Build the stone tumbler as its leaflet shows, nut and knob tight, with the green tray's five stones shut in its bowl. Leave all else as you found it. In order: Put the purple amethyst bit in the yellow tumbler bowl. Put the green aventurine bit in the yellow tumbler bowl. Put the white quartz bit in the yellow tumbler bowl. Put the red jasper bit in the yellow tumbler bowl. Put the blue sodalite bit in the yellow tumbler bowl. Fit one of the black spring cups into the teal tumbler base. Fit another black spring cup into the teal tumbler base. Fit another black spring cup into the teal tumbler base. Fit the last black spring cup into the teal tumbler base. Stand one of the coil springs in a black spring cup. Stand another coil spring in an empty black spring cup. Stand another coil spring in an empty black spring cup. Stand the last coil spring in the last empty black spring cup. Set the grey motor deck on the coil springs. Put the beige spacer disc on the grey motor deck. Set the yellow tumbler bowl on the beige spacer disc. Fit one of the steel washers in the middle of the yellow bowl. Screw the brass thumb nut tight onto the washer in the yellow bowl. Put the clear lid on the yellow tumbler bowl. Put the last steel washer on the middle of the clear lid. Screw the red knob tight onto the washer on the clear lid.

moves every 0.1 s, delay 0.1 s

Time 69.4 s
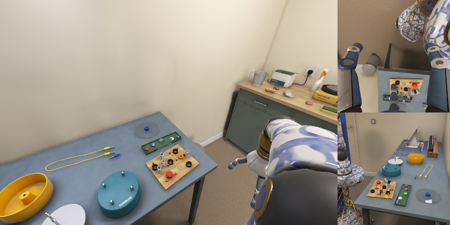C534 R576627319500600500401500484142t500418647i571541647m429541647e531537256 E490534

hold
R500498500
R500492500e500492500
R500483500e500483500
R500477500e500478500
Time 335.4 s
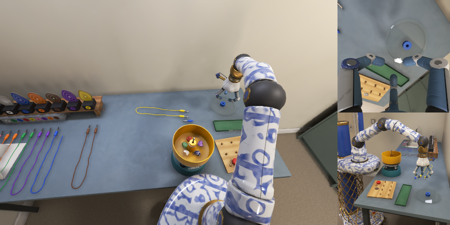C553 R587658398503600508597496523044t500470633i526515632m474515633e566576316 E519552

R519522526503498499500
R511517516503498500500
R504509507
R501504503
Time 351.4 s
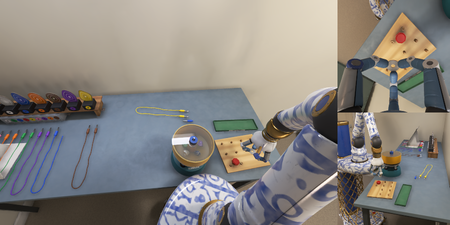C553 R594655312500600500465500594023t500479632i516509633m483509632e557533266 E519552

R461462501500490501500
R457465501499490501500
R455468502499489501500
R453471502499489501500
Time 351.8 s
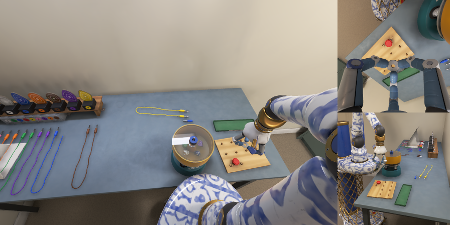C553 R577639313500600500451500587023t500479632i516509633m483509632e548529251 E519552

R451474502500489501500
R449476502500489501500
R449479502500489501500
R448481503499489501500
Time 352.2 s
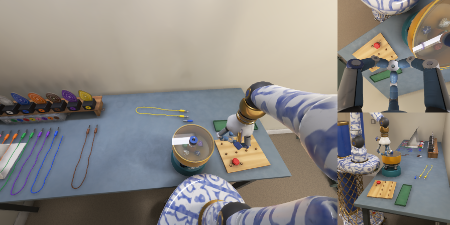C553 R557628314500600500438500578023t500479632i516509633m483509632e544529241 E519552

R447484503499487501500
R447487502500485501500
R453492501500484501500
R460496502500484501500
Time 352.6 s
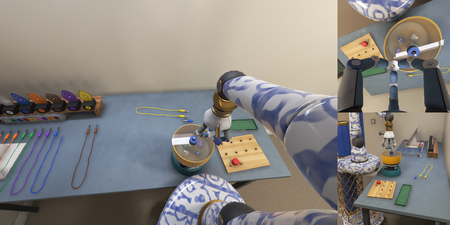C553 R536622315501600500424500564023t500479632i516509633m483509632e543529239 E519552

R475500502500488501500
R489501501500492501500
R497501500500495501500
R499501500
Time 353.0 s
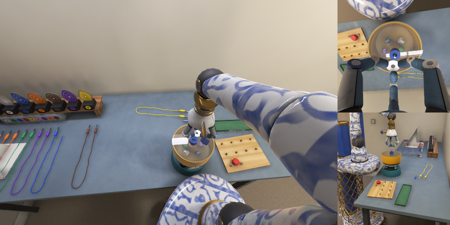C553 R527622315500600500414500552023t500479632i516509633m483509632e543529241 E519552

R499501500500499501500
hold
hold
hold
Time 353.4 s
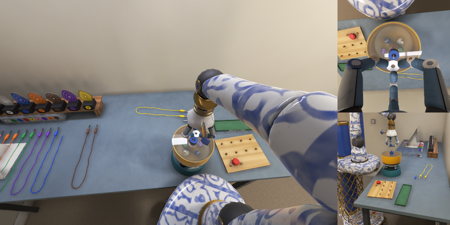C553 R526622315499600500413499550023t500479632i516509633m483509632e543529241 E519552

hold
R499509501
R498518501
R499521501
R499518500
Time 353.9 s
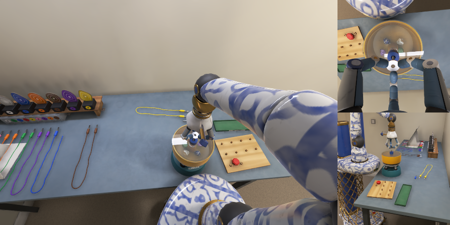C553 R526628315500600500413500550023t500479632i516509633m483509632e543529244 E519552

R500514500
R500511500
R500509500
R500508500i497499498m503499498
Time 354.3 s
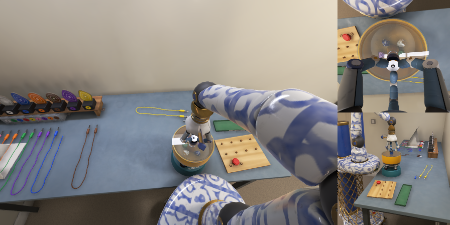C553 R526634315499600500414500550023t500479632i516509633m483509632e543529247 E519552

R500505500t500501500i499499500m501500500
R500502500t500499500i501500500m499500500
Rt500498500i501501500m499501500
Rt500497500i502501500m498501500
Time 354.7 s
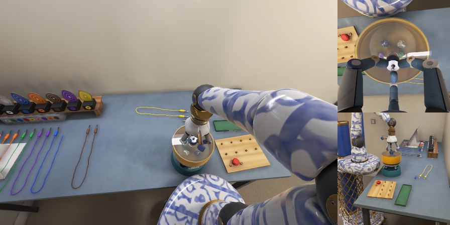C553 R526635315499600500413499550024t500478632i517509633m483510632e543529248 E519552

Rt500494500i506504500m494503500
Rt500494500i508505500m493504500
hold
hold
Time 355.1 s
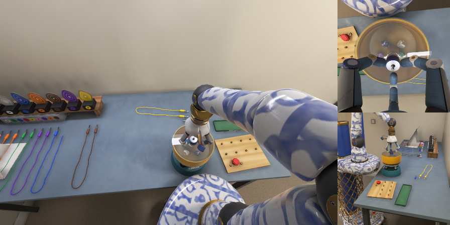C553 R526635315499600500413499550039t500472632i523513633m477513632e543529248 E519552

hold
Rm499501500
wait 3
R500490500
R501480500
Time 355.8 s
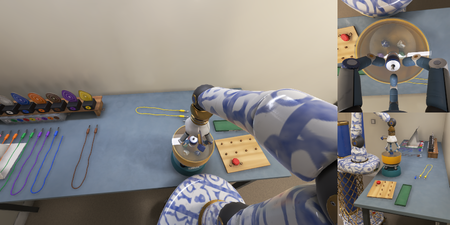C553 R526635315499600500413500550042t500471632i525514633m475515632e543529247 E519552

R502478499500496500500
R505483499500491500500t500498500i501501500m499501500
R514490499500486500500
R524496497500483500500
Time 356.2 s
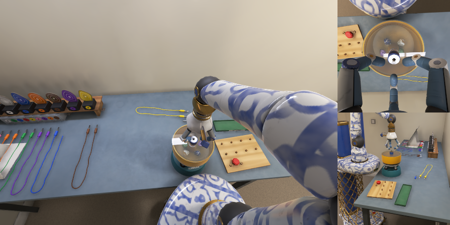C553 R527627315499600500409499542043t500470632i525515633m475515632e543529242 E519552

R534502496499481500500m499500500
R542507495500481499500
R548512494500481499500
R551516493500482499500
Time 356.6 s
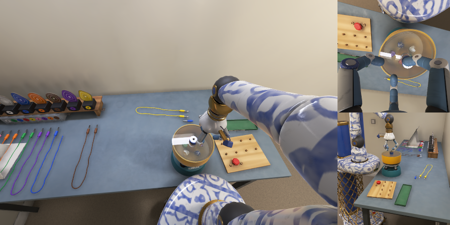C553 R543628313499600500401499516045t500469632i526515633m474515633e544529240 E519552

R552520494500483500500
R552524495500483499500
R549528494500483499500
R546532494500483499500
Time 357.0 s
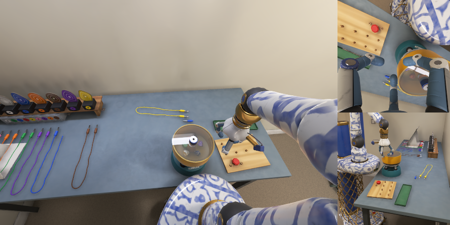C553 R564637311499600500400499491045t500469632i526515633m474515633e547529247 E519552

R542537495501483499500
R538541496501483499500
R530545497500483499500
R523548498500483499500
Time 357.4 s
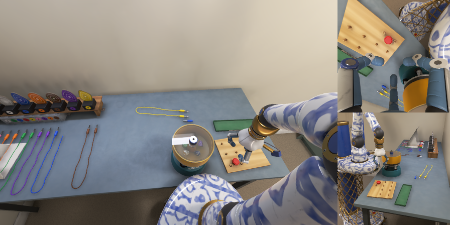C553 R581653308499600500406499466045t500469632i526515633m474515633e553532263 E519552

R514540499501487499500
R506527500501492499500
R501514500501496499500
hold
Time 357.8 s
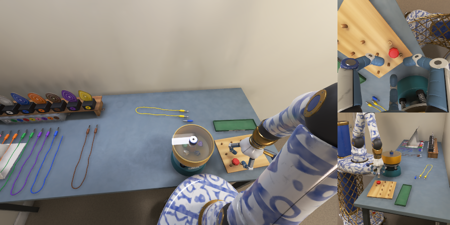C553 R586667308499600499413499451045t500469632i526515633m474515633e560536274 E519552

hold
hold
hold
hold
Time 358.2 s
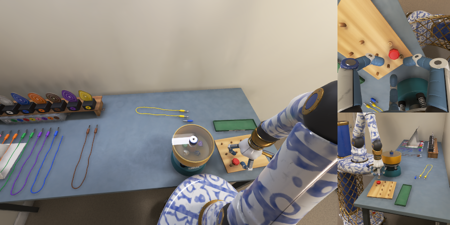C553 R586668308500600500413500451045t500469632i526515633m474515633e560536274 E519552

hold
R500507499e507503504
R500516499e514506509
R500525499500500500500e520511515
R500529499e522515518
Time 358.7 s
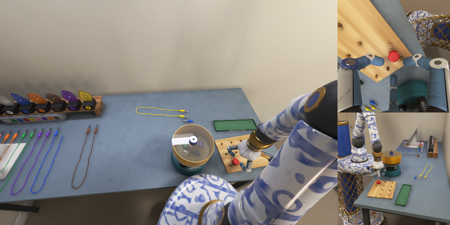C553 R586674307500600500413500450045t500469632i526515633m474515633e565538278 E519552

R500525500e519514515
R500518500e513511512
R500512500e508507509
R500510500
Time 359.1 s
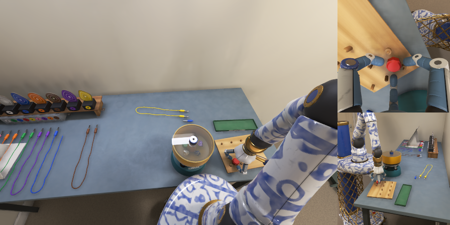C553 R586683307500600500413499450045t500469632i526515633m474515633e571543283 E519552

hold
hold
hold
Rt500503500i496497500m504498500
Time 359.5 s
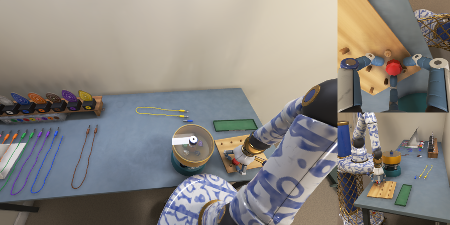C553 R586684307500600500413500450045t500469632i526515633m474515633e572544284 E519552

R500500500
Ri496497500m504498500
Rt500505500i495497500m504498500
Rt500505500i495498500m504498500
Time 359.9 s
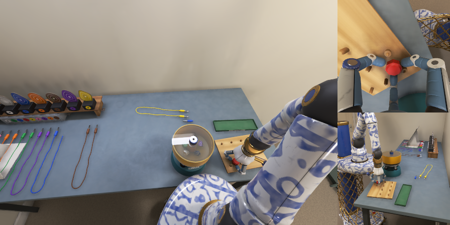C553 R586684307500600500413500450036t500473632i522512633m478513633e572544284 E519552

Ri495498500m504498500
Rt500501500i500500499m500500499
Rt500500499i496498498m504498498
Rt500503497i493496495m507496495
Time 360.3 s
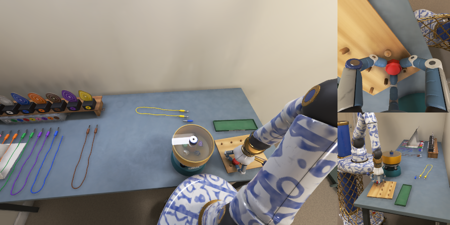C553 R586684307500600500413500450032t500475633i520512633m479512632e572544284 E519552

Rt500505497i490494494m510494495
Rm509495495
Rm508496496
hold
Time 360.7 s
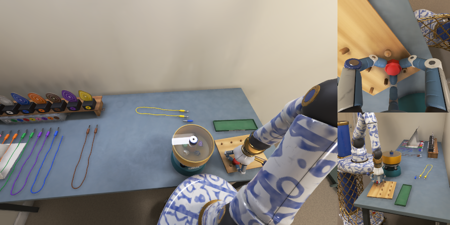C553 R586684307500600500413500450030t500476632i519510632m480511631e572544284 E519552

hold
R500489500
R499477500500498500500
R497462499500495500500
R494451500500492500500
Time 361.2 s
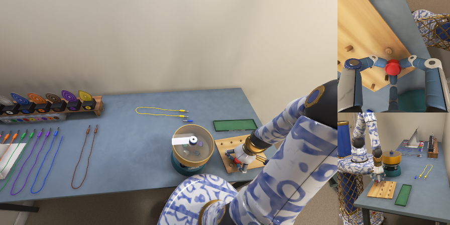C553 R585678307500600500414500449030t500476632i519510632m480511631e567539277 E519552

R489445501500490500500
R483445502499489500500
R476447503499488500500
R471451503499488501500
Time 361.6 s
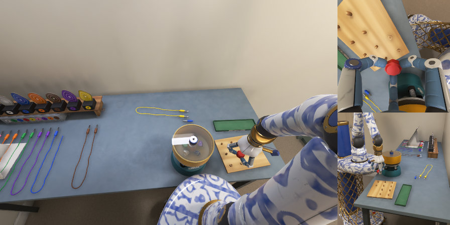C553 R580655308500600500423500437030t500476632i519510632m480511631e553530258 E519552

R465454504500487501500
R461457505500487501500
R457461505499487501500
R455464505499487501500
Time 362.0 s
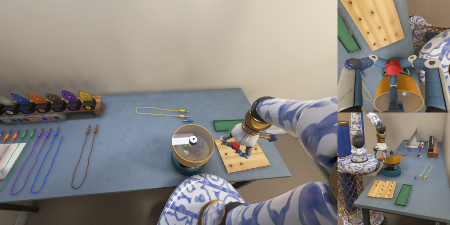C553 R565636310500600501435501424030t500476632i519510632m480511631e543529243 E519552

R452468506499487501500
R449471506500486501500
R448475507500484501500
R449479507500483501500
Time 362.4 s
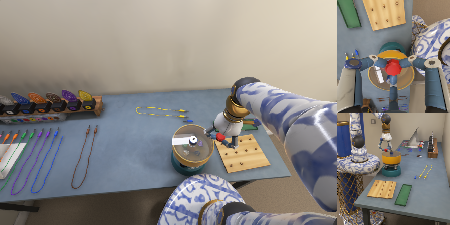C553 R545623313501600501452501412030t500476632i519510632m480511631e539529237 E519552

R454486506499481501500
R464493505499482501500
R479498503500486501500
R490501501500491501500
